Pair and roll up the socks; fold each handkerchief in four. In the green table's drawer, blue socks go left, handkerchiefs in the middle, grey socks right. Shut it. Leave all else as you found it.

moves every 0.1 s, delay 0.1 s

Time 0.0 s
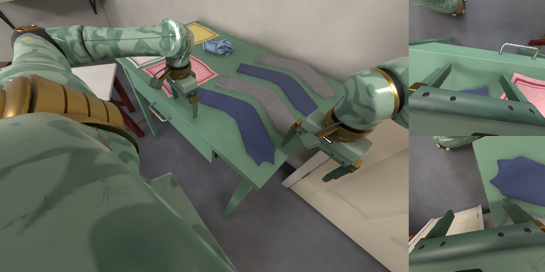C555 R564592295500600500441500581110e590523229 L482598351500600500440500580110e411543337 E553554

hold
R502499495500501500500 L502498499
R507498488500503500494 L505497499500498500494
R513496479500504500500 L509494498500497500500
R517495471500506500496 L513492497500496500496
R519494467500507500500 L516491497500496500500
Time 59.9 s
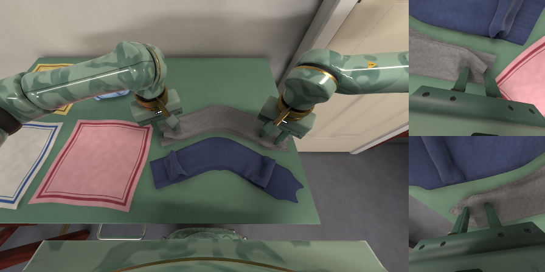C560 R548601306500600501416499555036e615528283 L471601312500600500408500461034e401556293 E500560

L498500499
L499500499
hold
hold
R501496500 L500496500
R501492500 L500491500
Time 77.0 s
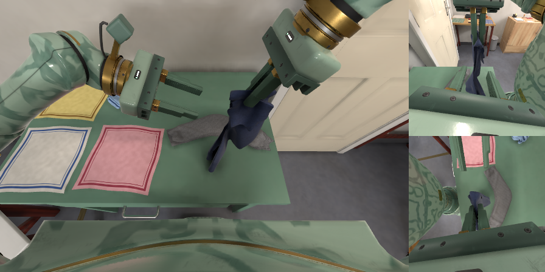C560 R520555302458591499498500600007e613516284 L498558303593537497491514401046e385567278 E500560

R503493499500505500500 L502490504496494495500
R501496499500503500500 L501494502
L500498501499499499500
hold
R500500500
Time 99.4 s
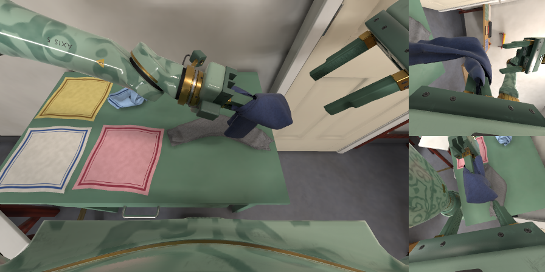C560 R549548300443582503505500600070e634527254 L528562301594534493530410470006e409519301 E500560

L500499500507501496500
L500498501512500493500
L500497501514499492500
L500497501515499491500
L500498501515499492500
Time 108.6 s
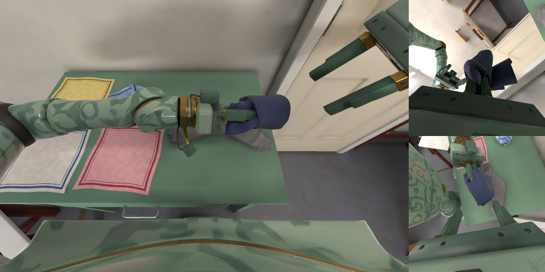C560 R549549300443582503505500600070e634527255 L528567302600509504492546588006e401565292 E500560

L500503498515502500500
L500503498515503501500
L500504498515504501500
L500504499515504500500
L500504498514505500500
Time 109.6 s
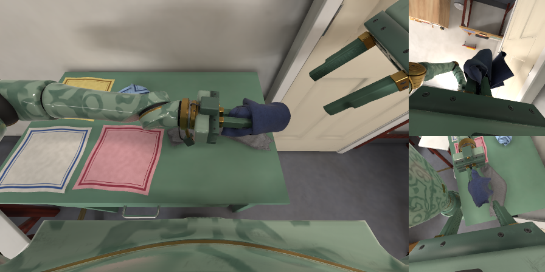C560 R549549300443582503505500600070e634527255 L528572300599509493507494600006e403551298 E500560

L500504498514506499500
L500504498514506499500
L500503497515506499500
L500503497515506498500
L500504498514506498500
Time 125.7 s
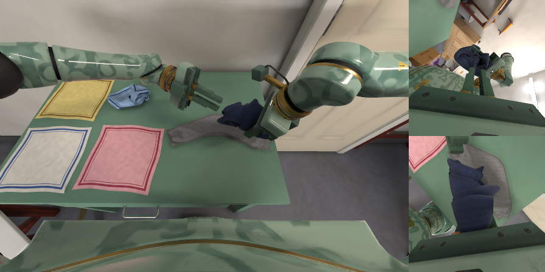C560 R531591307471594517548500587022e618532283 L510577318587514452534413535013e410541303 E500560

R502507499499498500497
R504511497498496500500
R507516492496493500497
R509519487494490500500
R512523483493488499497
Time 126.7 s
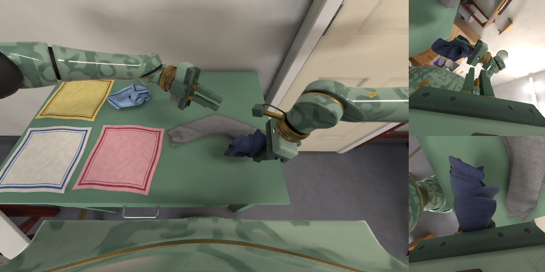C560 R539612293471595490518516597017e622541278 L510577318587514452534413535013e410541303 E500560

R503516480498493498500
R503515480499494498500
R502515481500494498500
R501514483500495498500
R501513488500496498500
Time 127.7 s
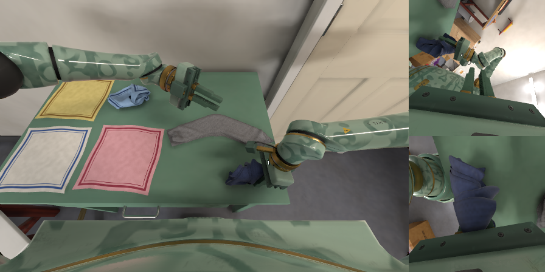C560 R541627281478596484505517598017e620548279 L510578318587514452534413535013e410541303 E500560

R500503500
hold
hold
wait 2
L500504497491495507500
L501509494483490515500
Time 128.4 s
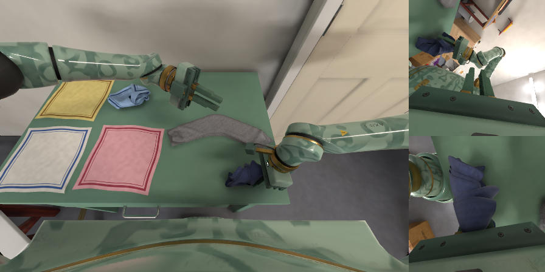C560 R541628281478596484505517598017e620548279 L510578317587515454536416541013e409540303 E500560

L500511492479487517500
L500510492479486516500
L500510493478486515500
L500511492478487515500
L500511492477487514500e499485499
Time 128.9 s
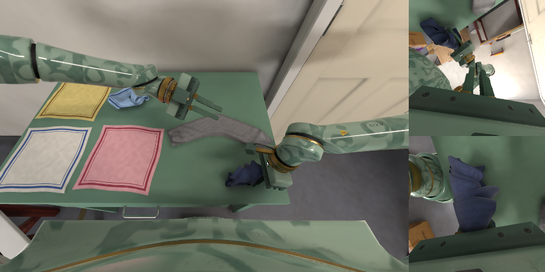C560 R541628281478596484505517598017e620548279 L510584314591526468541453578013e405533301 E500560

L500510492477486513500e501486500
L500510492477487512500
L500510492478488511500
L500510491477488510500
L500510491477488510500
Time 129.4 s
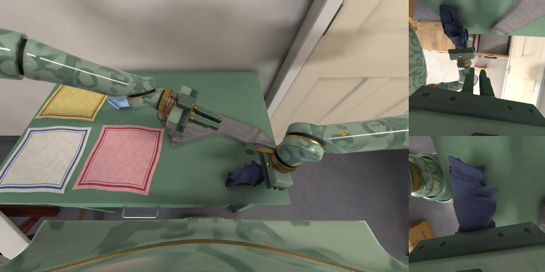C560 R541628281478596484505517598017e620548279 L510590309591534478524499597013e406528301 E500560

L499510491477488509500
L500510491477488509500
L500510491476488508500
L500510491477488508500
L499510491477488508500
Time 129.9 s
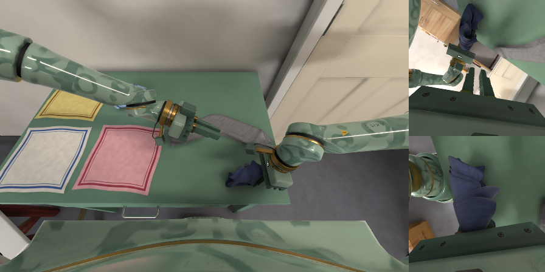C560 R541628281478596484505517598017e620548279 L510596305590540483498543590013e407527301 E500560

L499510491477488508500
L500510491477487507500
L500510491477487507500
L499509491477487507500
L499509491477487506500
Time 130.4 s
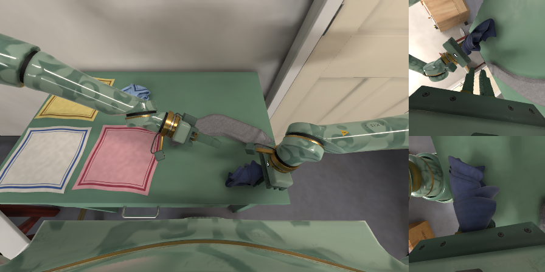C560 R541628281478596484505517598017e620548279 L510601301588545486471575560013e408529302 E500560

L500510491477486506500
L500510491477486506500
L500509491477487505500
L499509491477487505500
L499510491477486505500
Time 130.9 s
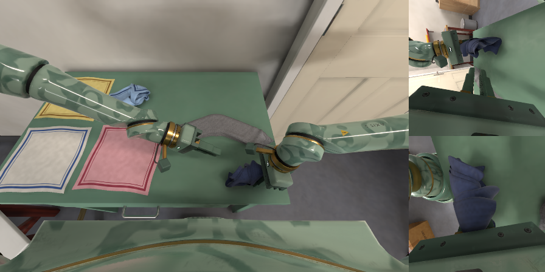C560 R541628281478596484505517598017e620548279 L510607296587548488453587513013e407534302 E500560

L500510491478486504500
L500509490477486504500
L499508491477487504500
L500509491477487503500
L500510491478486503500
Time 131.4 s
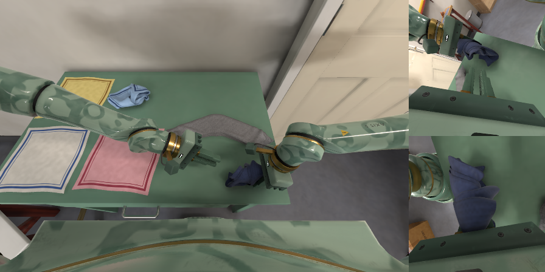C560 R541628281478596484505517598017e620548279 L509612292586550489450580469013e403543299 E500560

L499510491478486503500
L498509492478487503500
L500509492478487503500
L500510492477487503500
L499509491477487503500
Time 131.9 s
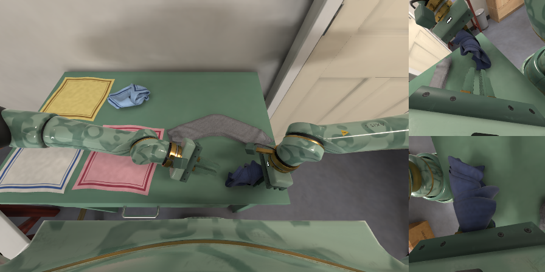C560 R541628281478596484505517598017e620548279 L509618286586550489461551424013e395564288 E500560

L500509491478487503500
L500509491478487503500
L499509491477487503500
L499509491477487503500
L500509492479488503500
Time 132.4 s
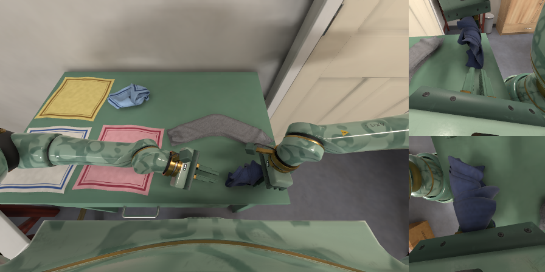C560 R541628281478596484505517598017e620548279 L509623282586550489481511402013e393575280 E500560

L500506495487493502500
hold
L500500499
L500499499501500500500
hold
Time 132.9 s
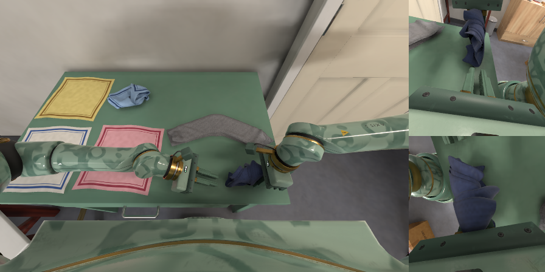C560 R541628281478596484505517598017e620548279 L509624280586550488487499401013e393577278 E500560

hold
hold
hold
L500500500
hold
L501500500
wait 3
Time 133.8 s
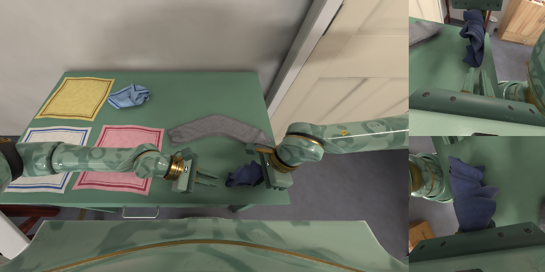C560 R541628281478596484505517598017e620548279 L510625281586550489487500401013e393577278 E500560

R499499500500500500493 L501501499
R500499500500500500519 L504502499
R500499499 L507503500500499500500
R500498499500500500521 L509503500
L510502499
L510501499
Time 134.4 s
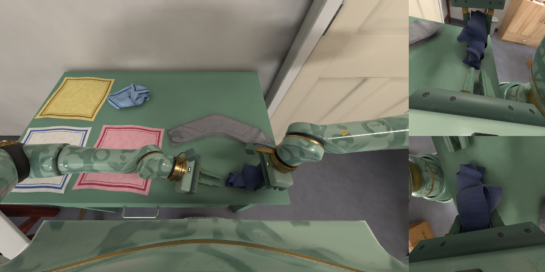C560 R541628280478596484505517598042e620548279 L512626280586550489488499401013e395580278 E500560

L511500500
L512500500
L512499500
L512499500
L512499501
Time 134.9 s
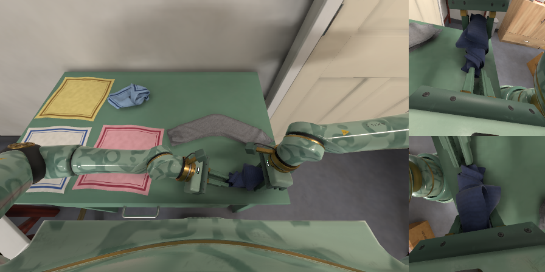C560 R541627281478596484505517598042e620548279 L519626280586550489488499401013e402584279 E500560

L513499502e512503505
L514499502e513502505
L514499503e513503504
L511498502e510504503
L508499501e507503502
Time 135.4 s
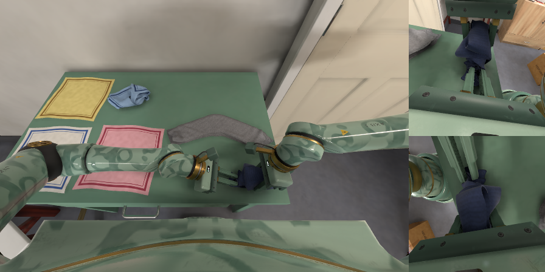C560 R541628281478596484505517598042e620548280 L526626282586550489488499401013e408586282 E500560

L504499501
L501499500
hold
hold
R500500500500500500516 L499498500
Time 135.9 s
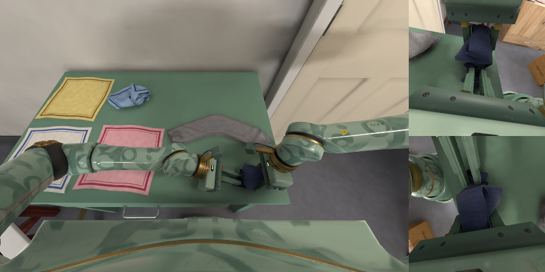C560 R541628281478596484505517598042e620548279 L528626282586550489488499401013e409586282 E500560

R500499500500500500535 L497496500
L493493500
R500497500 L490490501
R502491500 L488487501
R504485501 L486486502
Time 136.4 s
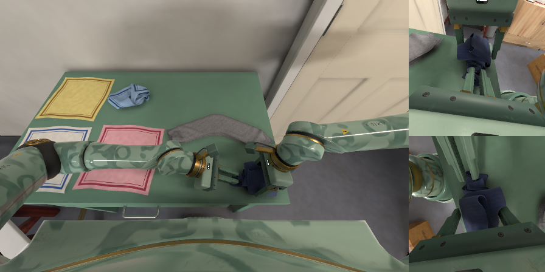C560 R541626281478596484505517598077e620547279 L524622282586550489488500401013e405584282 E500560

R505480503 L485484502
R505477504 L483483503
R505477506 L482482504
R505477508500499499496 L481480506
R506475513 L479478508
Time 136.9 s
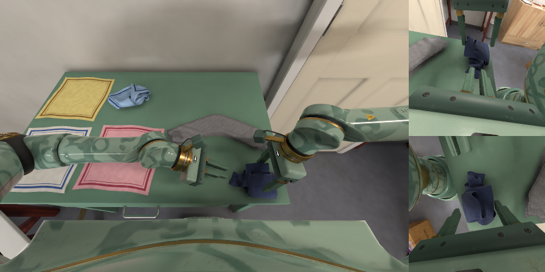C560 R544614284478596484505517598073e623540276 L514612285586550489488500401013e395575282 E500560

R506475518500500500496 L478478509
R506480520500499500500 L481480509
R506487520500497501500 L486483508e487481500
R505494519501492502500 L490487506
R504498519502488503496 L493490504
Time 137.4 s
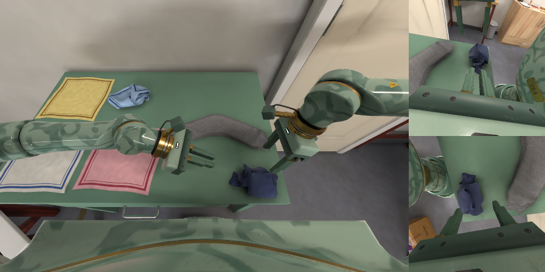C560 R547605294477596484499517599069e624535275 L505602289586550490488500401013e387565281 E500560

R504500518503486503500 L495492502
R504501518503486504500 L496492502
R504502518502486504500 L496493502
R503503519503485504495e495496507 L496494502
R503504520503485504500 L496494502
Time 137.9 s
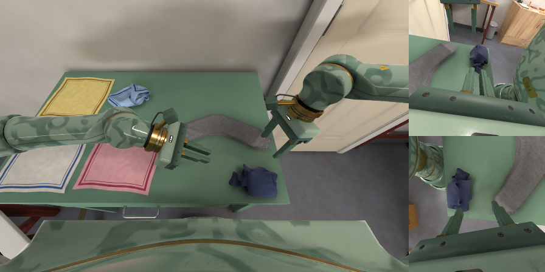C560 R549606304475595481472511595060e622534278 L503598291586550489488500401013e385562280 E500560

R503505520503486503500 L497494502
R504506519503486503500 L498495502
R503508519503485504496 L498496501
R503510519502485504500 L498497501
R502511519502486503500
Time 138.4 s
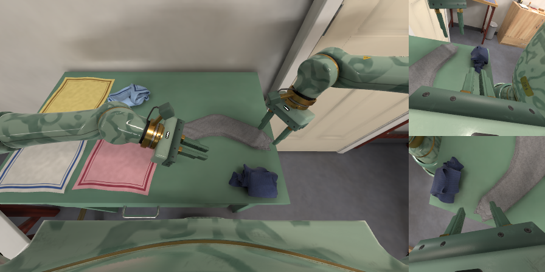C560 R550609315474594479446504584056e618535283 L501596292586550489488499401013e384561280 E500560

R502510516502489503500 L500499500
R501508512502492502500 L500499499
R501503506502496501500 L500499499
hold
hold
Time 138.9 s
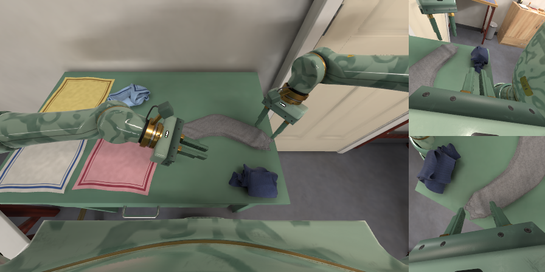C560 R551613320474594478435500576056e616537285 L501596292586550489488499401013e384561280 E500560

hold
R499501499500499500500 L500496500489495497500
R498503499499497501500 L500492501478490493500
R497504499499494501500 L500491502474489492500
R496505499499492501500 L501491501473490492500
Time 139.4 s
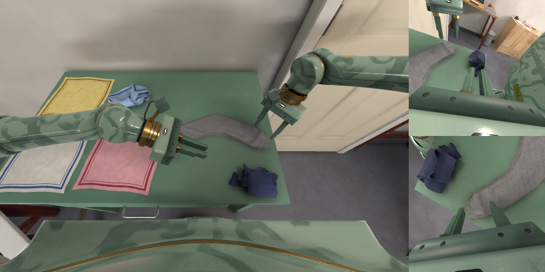C560 R550614320474593476432500573056e615537286 L501593292591540488498475403013e383564276 E500560

R496506499499492501500 L501491501473490492500
R496506499499493501500 L500492502473491493500
R497505499498492501500 L500492502473491494500
R497506499498492501503 L501491502472491494500
R496506499499492501500 L500491502472492495500
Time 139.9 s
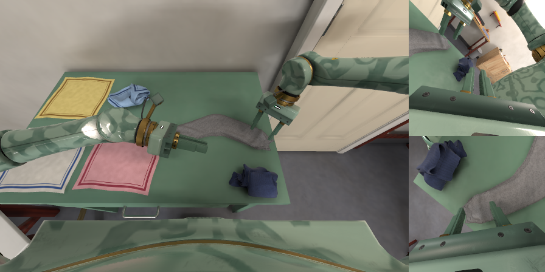C560 R548617320476592469422500562059e610539290 L501589293597522488507429430013e382570271 E500560

R496506498499492501500 L500492502473492496500
R496505499499492501500 L500492503473491497500
R496505499499493501500 L500493503473491497500
R496506499499492501500 L500493503472491498500
R497506499499492501500 L500493503473490499500
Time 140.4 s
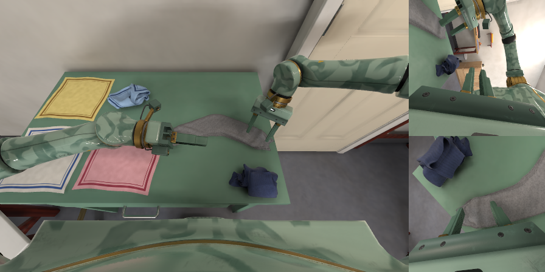C560 R546621319479591464413500550059e606541293 L501585295599512496510404476013e381571268 E500560

R497504499499494500500 L499493503473490499500
R498503499499496500500 L499493503473490499500
L499494503472490499500
L500494503472491499500
L500494503473492499500
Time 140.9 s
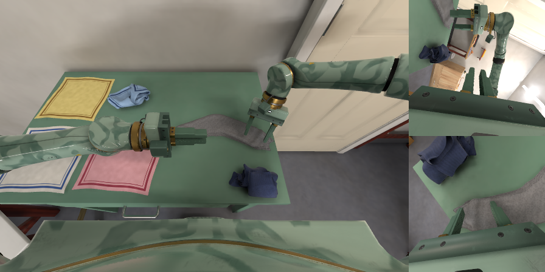C560 R545622319481590461410500544059e604542295 L501582297599511509508405529013e378565270 E500560

L499494503473492499500
L499494503472493499500
L499494503473494499500
L500494502473495499500
L500494501473495498500
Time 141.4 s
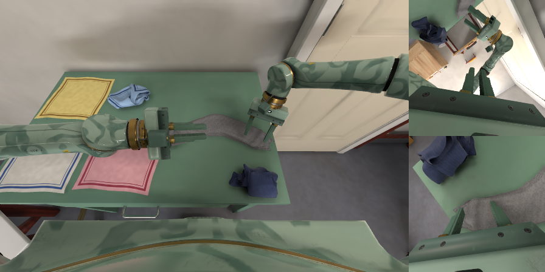C560 R545622319481590462410500544059e604542295 L500579299598515515499432573013e378557274 E500560

L500495501473496498500
L499495502473497498500
L499494502473498498500
L499494501472498498500
L500494501473499499500
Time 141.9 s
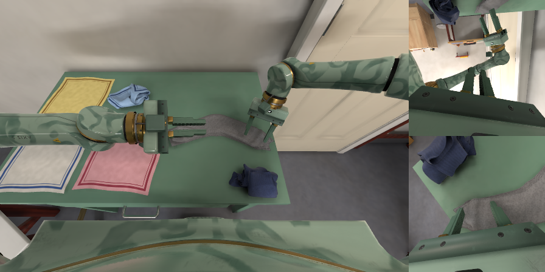C560 R545622319481590462410500544059e604542295 L500576300598518512492477597013e378550276 E500560

L500494501474500499500
L500494501473500498500
L500494500473500498500
L499493500473500498500
L499493500473500498500
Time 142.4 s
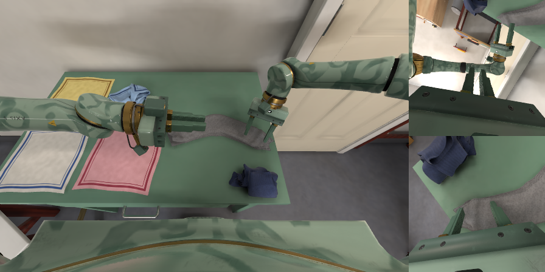C560 R545622319481590462410500544059e604542295 L500573301598519504491527596013e379542280 E500560

L500494500473500498500
L500494501473500499500
L500493501473499498500
L500493501473498498500
L499493501472497497500
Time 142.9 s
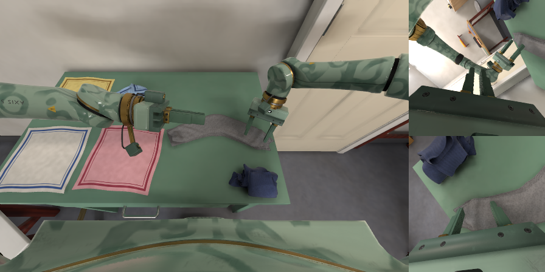C560 R545622319481590462410500544059e604542295 L500570301599515497492568573013e380537282 E500560

L499492502473497497500
L499492502473495496500
L500493503472494496500
L500493503473494495500e498503498
L499492503473493494500
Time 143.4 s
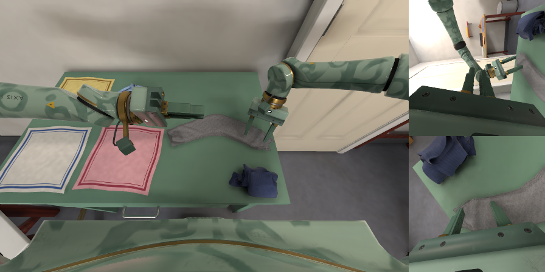C560 R545622319481590462410500544059e604542295 L499566303600506501494597524013e380537282 E500560

L499492503473492493500
L499492504473492493500
L499493504474493493500
L499493504474493493500
L499493504473494494500
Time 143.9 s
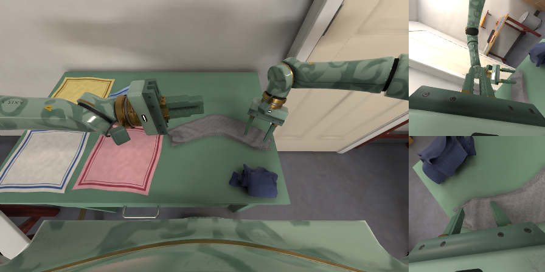C560 R545622319481590462410500544059e603542295 L499562305599497514507596473013e378544278 E500560

L498494504473495494500
L499494504473496495500
L499494503473497496509
L499495502473498497500
L499495502472498498511
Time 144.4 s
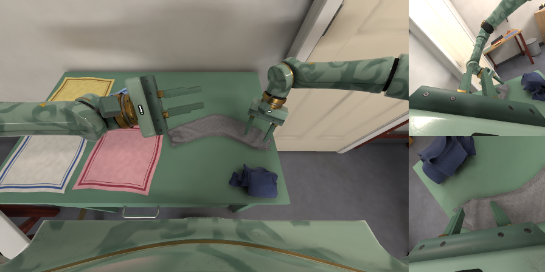C560 R545622319481590462410500544059e604542295 L499559307597499522517570430022e376546276 E500560

L499495502472498499500e499484502
L499496503472499499510e499480503
L499496503471499500500e501478503
L500496502471498501510e503477504
L500496501472498502500e501474503
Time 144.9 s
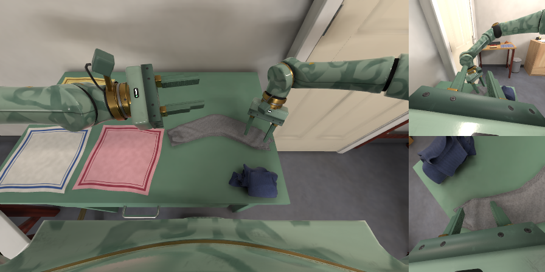C560 R545622319481590462410500544059e604542295 L498557308597510523520524405052e377536277 E500560

L499497501474498502500
L499498501484499502500
L500499500494499501500
L500499500
hold
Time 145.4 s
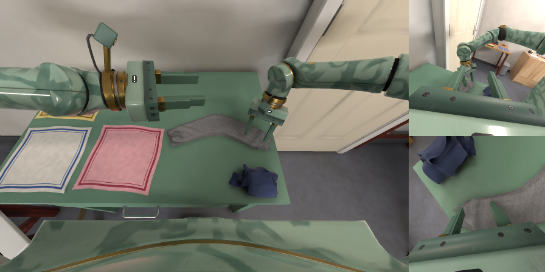C560 R545622319481590462410500544059e604542295 L498556309596518522523499403052e377528278 E500560

hold
R500502500
R500505501
R501507501501500501500
R501509501
R501511500
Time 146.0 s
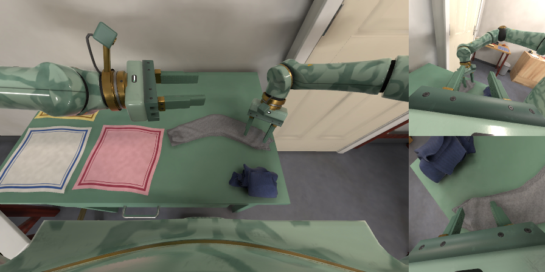C560 R546625320481591462410499544059e603544295 L498556309596518522523500403052e377528278 E500560

R500511501
R500508501500500501500
R500506500
R501503500
hold
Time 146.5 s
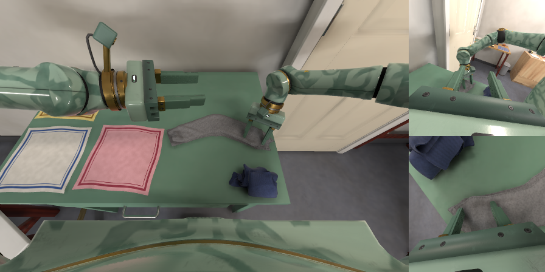C560 R546629320480590462410498544059e602546295 L498556309596518522523500403052e377528278 E500560

L500500500
hold
R500502500501500500493
R499502501
R499502501500500500494
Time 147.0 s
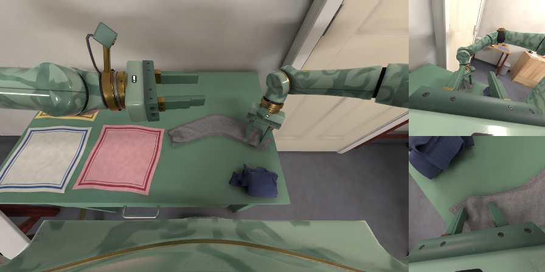C560 R546629320480590462410498544053e602546295 L498556309596518522523500403052e377528278 E500560

R498502501
R497502501501500500495
R497502501
R498502501500500500493
R497502501
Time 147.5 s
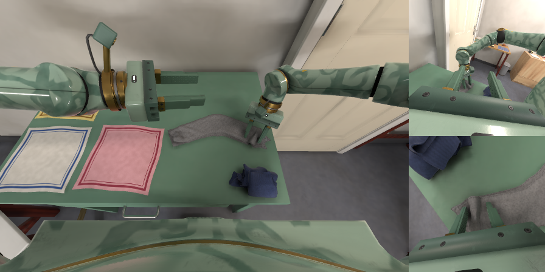C560 R544629321480590462410498544035e601546296 L498556309596518522523500403052e377528278 E500560

R497502501500499500495
R497502501
R498502501501500500494
R497502501
R497502501500500500495
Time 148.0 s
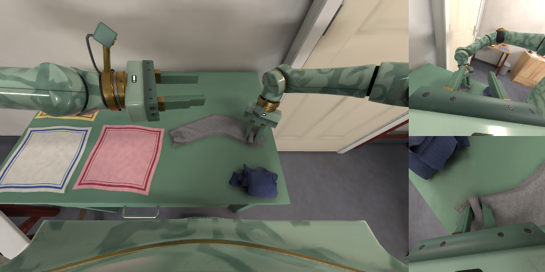C560 R543629322480591463410498544024e600546297 L498556309596518522523500403052e377528278 E500560

R497502501
R498502501500500500493
R498502501
R497502501501500500494
R496502501501500500494
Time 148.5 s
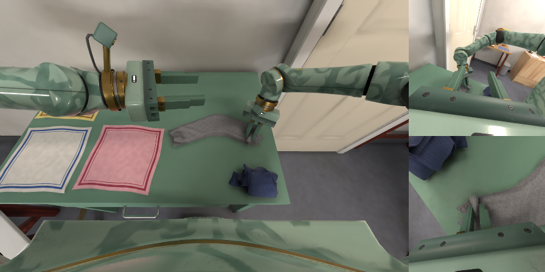C560 R542629323480590462410498544007e599547297 L498556309596518522523500403052e377528278 E500560

R496502501
hold
hold
R499502500500500500500
hold
hold
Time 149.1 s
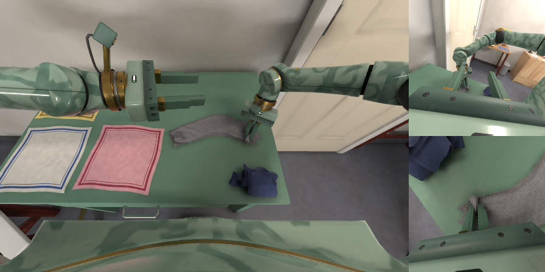C560 R540629323480590462410498544007e598547298 L498556309596518522523500403052e377528278 E500560

hold
R498496501
R495488502500501499500
R491478503500502499500
R489470503500503499500
R488467503499504499500
